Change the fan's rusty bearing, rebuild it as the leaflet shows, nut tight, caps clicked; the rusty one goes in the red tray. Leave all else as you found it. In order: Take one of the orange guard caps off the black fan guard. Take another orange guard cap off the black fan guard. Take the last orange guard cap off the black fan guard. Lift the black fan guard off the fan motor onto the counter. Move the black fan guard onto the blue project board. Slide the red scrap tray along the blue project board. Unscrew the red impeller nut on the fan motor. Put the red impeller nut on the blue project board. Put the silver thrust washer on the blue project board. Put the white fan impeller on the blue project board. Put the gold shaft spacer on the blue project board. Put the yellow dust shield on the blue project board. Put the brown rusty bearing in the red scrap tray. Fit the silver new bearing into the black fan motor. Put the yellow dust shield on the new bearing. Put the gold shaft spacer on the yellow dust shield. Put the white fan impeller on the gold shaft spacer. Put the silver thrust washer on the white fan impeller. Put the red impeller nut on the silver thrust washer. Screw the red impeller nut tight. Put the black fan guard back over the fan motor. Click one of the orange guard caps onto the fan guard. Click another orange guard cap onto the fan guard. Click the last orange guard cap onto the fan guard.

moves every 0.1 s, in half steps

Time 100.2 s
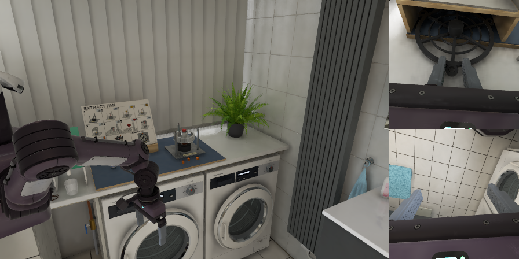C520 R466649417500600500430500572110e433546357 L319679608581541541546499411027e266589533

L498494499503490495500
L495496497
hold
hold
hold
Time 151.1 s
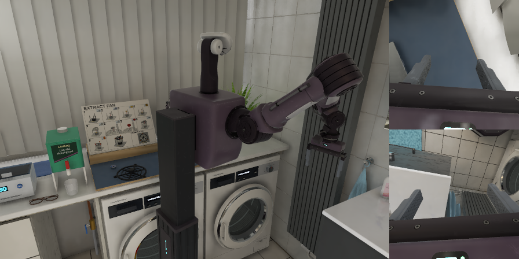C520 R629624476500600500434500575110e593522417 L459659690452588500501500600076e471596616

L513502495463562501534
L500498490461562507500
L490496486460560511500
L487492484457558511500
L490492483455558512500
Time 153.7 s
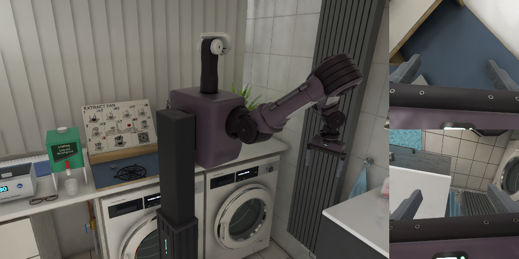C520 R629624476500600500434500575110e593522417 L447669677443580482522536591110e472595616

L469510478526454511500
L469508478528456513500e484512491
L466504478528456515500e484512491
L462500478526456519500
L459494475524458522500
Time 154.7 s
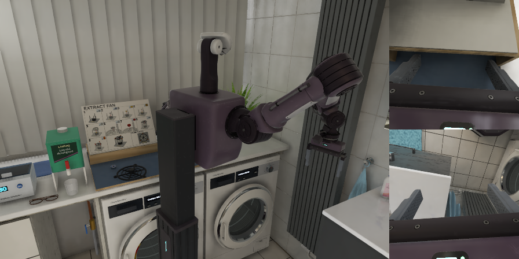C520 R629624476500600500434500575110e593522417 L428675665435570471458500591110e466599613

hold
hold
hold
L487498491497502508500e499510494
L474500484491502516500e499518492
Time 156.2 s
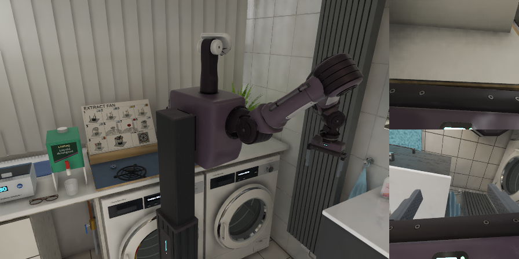C520 R629624476500600500434500575110e593522417 L413676657416537461458500591110e469606611

L500498497
hold
hold
L501498496501500498497
hold
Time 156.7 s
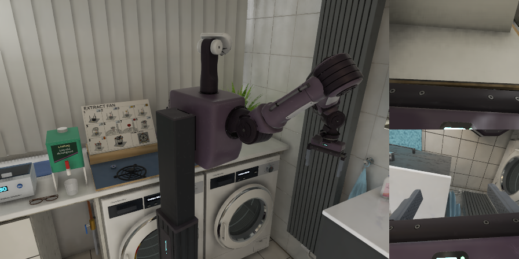C520 R629624476500600500434500575110e593522417 L414676657416538461458500591110e469606611

L500496497
L500496497502500501497
hold
L500498497500500500497
hold
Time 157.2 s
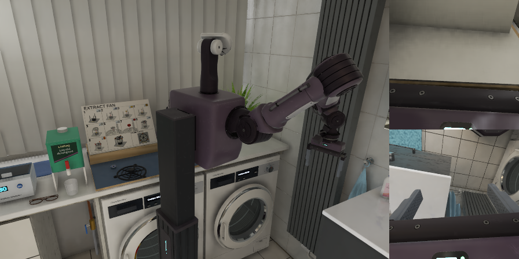C520 R629624476500600500434500575110e593522417 L413676658416538461458500591101e469606611

L501498496500500500497
hold
hold
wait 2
L517498504505500489500
L533498512512500476500
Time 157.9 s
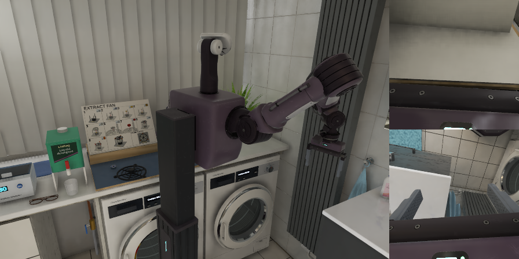C520 R629624476500600500434500575110e593522417 L415676658417541462458500591100e469605611

L543498519514500470500e486486502
L547496521514500470500e484492498
L547496521513500472500e490494500
L549498520511498474500e500492503
L551498522510496480500
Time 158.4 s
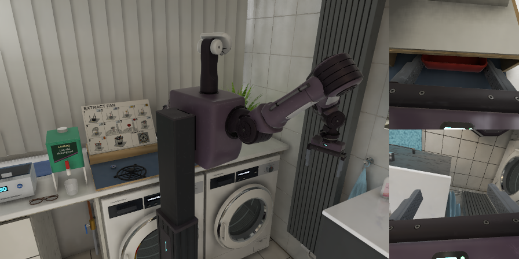C520 R629624476500600500434500575110e593522417 L426676664429563468458500591100e466602612

L551498522508498486500
L551498522505498489500
L551498522505498489500
L549500520505500489500
L548498522505500489500
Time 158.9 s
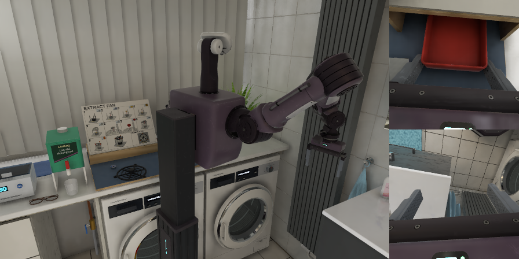C520 R629624476500600500434500575110e593522417 L442676671439574471457500590100e471601613

L549498520506500492500
L548498519506500492500
L542498517504500491500
L534498514503500492500
L529498511503500495500
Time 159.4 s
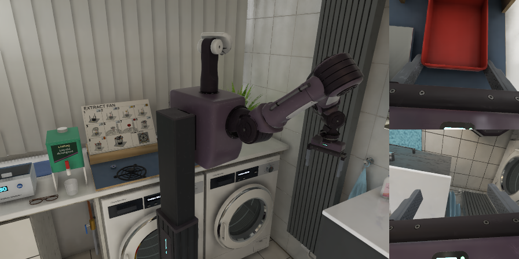C520 R629624476500600500434500575110e593522417 L454676677445579473456500590100e476600615

L526498509503500495500
L515498503
hold
hold
hold
L498496496501500498510
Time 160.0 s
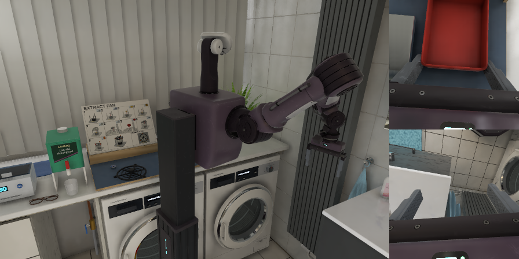C520 R629624476500600500434500575110e593522417 L458676679447581474456500590100e478600615

hold
L500498497
hold
hold
hold
L513492502502504494500
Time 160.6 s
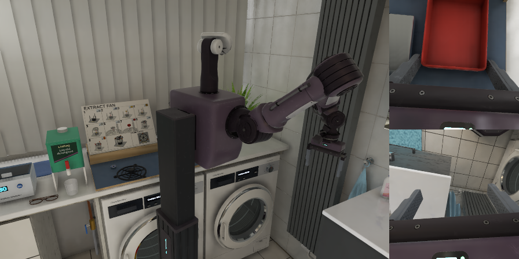C520 R629624476500600500434500575110e593522417 L458676679447581474456500590110e478600615

L538486515504510483500
L564474528509518474500
L581462538512524467500
L587450543516526464500
L585440543517524466500
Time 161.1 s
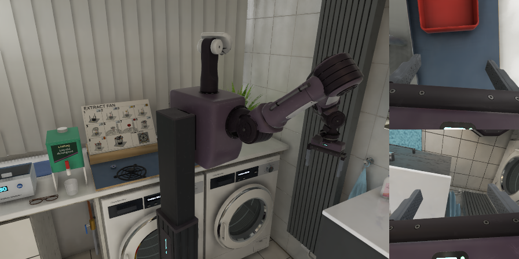C520 R629624476500600500434500575110e593522417 L476668688466594490473500596110e479597616

L576430545520522468500
L565422546524520473500
L551416549527514480500e504500501
L539410552532506486500e505514496
L524406552536500491500e504526491
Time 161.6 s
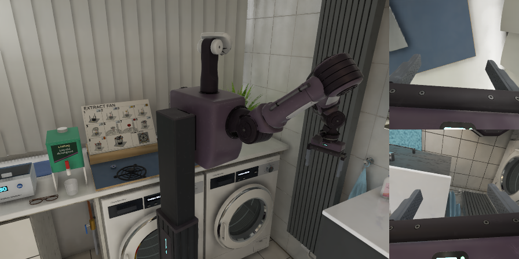C520 R629624476500600500434500575110e593522417 L493647703488598518487481597110e480597616

L509400546538498495500e501528488
L498394538540496499500e491520491
L492390531542496503500
L494388523543496506500
L497386510543498509500
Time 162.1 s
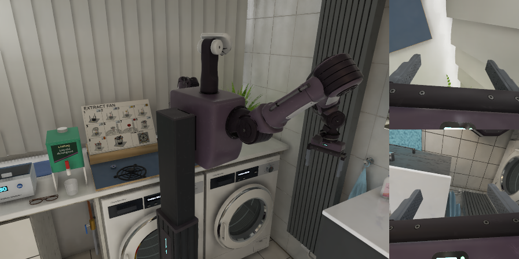C520 R629624476500600500434500575110e593522417 L493617714487584553485445582110e477602614

L505388496545502510500
L518390481543504511500
L533400467542508513500
L550416454541514515500
L553440449532514513500
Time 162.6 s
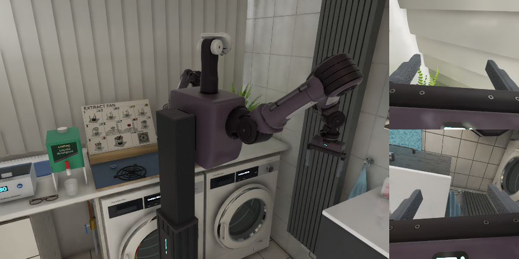C520 R629624476500600500434500575110e593522417 L500590708483553583497416554110e465604611

L543462457522512511500
L527482473513508506500
L509492487
hold
hold
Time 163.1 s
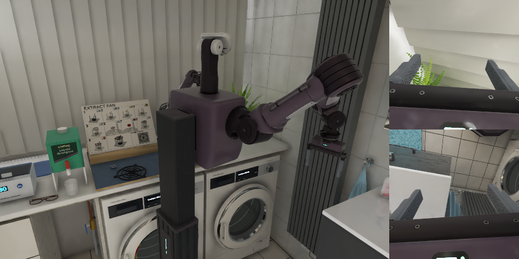C520 R629624476500600500434500575110e593522417 L507585702486543589505410544110e461604609

hold
hold
hold
L497498498
hold
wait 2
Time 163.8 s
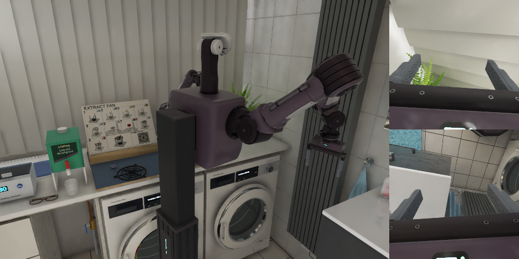C520 R629624476500600500434500575110e593522417 L507585702486543589504410544110e461604609

R500496497e505494503 L499494494e496492499
R500482497e505482503 L499480494e496480499
R498466496e502466504 L498464496e497464500
R498454496e500456503 L498452496e503456502
R498448496e499454504 L498446496e507454505
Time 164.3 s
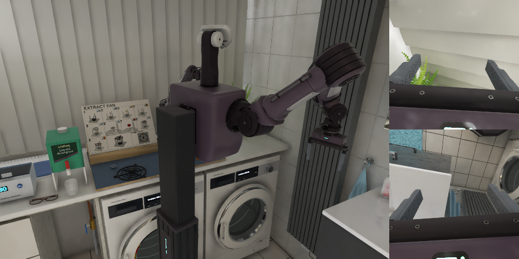C520 R629617476500600500434500575110e593515416 L507578702486543589504410544110e461598609

R500450497e499456504 L500448497e507456505
R500456497e502458504 L500454497e502458501
R500464497e507460505 L501464496e491456499
R500478497e510468507 L501476496e485460497
Le492480501
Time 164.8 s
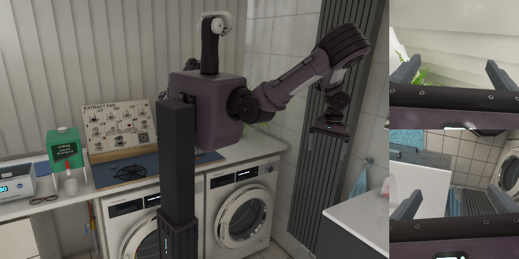C520 R629606476500600500434500575110e593504417 L507567702486543589504410544110e461587609

hold
hold
L498496496
hold
B500500502
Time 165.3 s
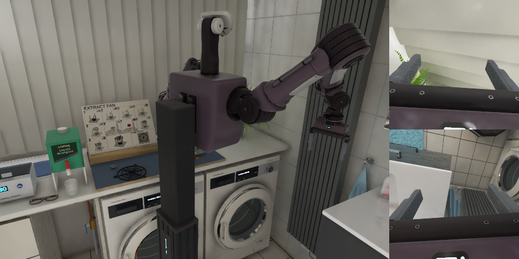C520 R629606476500600500434500575110e593504417 L507567702486543589504410544110e461586609

B502498507
B504496515
B506493523
R502500497 B509491531
B511489539
